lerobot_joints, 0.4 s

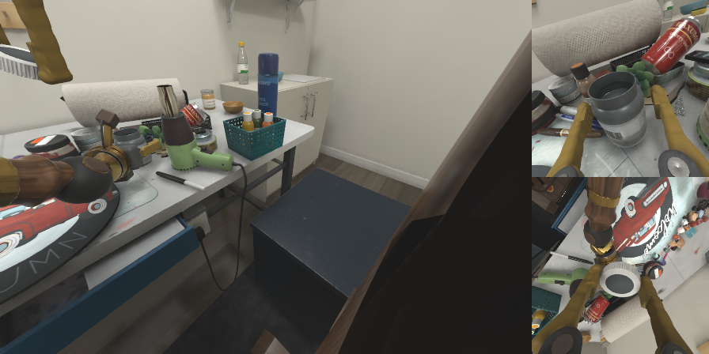R joints 129 18 52 97 111 52 -53, 530 -65 241, 31 12 -94, 82 47 33, 57. L joints 73 -13 51 40 -27 30 143, 670 -149 42, 83 -52 -21, -53 -85 1, 90. Torso joints 333. Camera 146 -66 253, 53 -61 -59, -75 -67 1
{"right_j1.pos": 128.8, "right_j2.pos": 18.1, "right_j3.pos": 52.4, "right_j4.pos": 96.6, "right_j5.pos": 110.9, "right_j6.pos": 51.7, "right_j7.pos": -52.7, "right_grip.pos": 57, "left_j1.pos": 73.4, "left_j2.pos": -13.2, "left_j3.pos": 51.1, "left_j4.pos": 39.9, "left_j5.pos": -27.2, "left_j6.pos": 30.3, "left_j7.pos": 142.8, "left_grip.pos": 90, "t1.pos": 332.6}

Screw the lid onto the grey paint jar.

{"right_j1.pos": 128.7, "right_j2.pos": 18.1, "right_j3.pos": 52.4, "right_j4.pos": 96.9, "right_j5.pos": 110.3, "right_j6.pos": 51.6, "right_j7.pos": -54.2, "right_grip.pos": 47, "left_j1.pos": 73.3, "left_j2.pos": -13.2, "left_j3.pos": 51.2, "left_j4.pos": 40.0, "left_j5.pos": -27.2, "left_j6.pos": 30.8, "left_j7.pos": 142.9, "left_grip.pos": 50, "t1.pos": 332.6}
